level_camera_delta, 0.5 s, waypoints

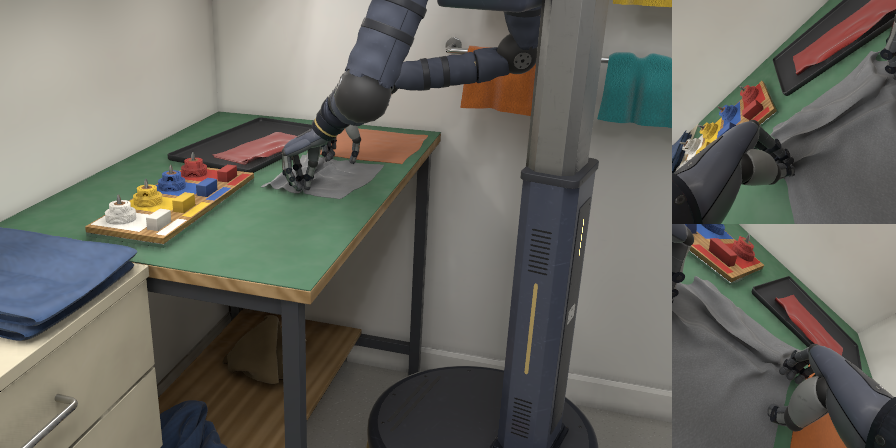R 13 578 1842, 0 100 0, -94 0 35, 46, tips 15 17 124, 21 78 125, 4 77 125, -13 78 122, -28 80 109. L -71 576 1647, 0 100 0, 94 0 -35, 0, tips 15 -39 126, 21 -53 126, 4 -51 127, -13 -47 122, -28 -48 110. Base. Camera 596, 0 38 93, 100 0 0

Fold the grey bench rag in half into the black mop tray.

R500505500500500500498t500503500i500500500m500500501r500495500l500495500 L500501500t501478492i499513495m501508496r500500500l500500500 B500500500
